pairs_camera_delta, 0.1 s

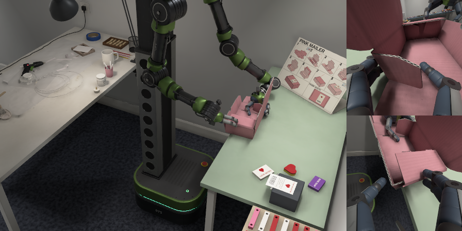R 282 35 1917, 70 28 66, 67 8 -74, 77, tips 0 -48 145, 12 46 146, -12 47 146. L 460 -13 2052, -21 74 -63, -93 4 36, 69, tips 0 42 145, 12 -45 147, -12 -42 147. Base. Camera 2052, 0 -80 -60

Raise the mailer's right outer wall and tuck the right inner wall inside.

R: position x=+2 y=+0 z=+1 rotation rx=+1.0 ry=+0.8 rz=+0.9 grip=-1 thumb thumb_x=+0 thumb_y=+0 thumb_z=+0 index index_x=+0 index_y=+0 index_z=+0 middle middle_x=+0 middle_y=-2 middle_z=+0 | L: position x=+1 y=+6 z=+5 rotation rx=+0.6 ry=+1.3 rz=-1.9 grip=-1 thumb thumb_x=+0 thumb_y=+1 thumb_z=+0 index index_x=+0 index_y=+3 index_z=+0 middle middle_x=+0 middle_y=+1 middle_z=+0 | base forward=+0 left=+0 turn_left=+0.0
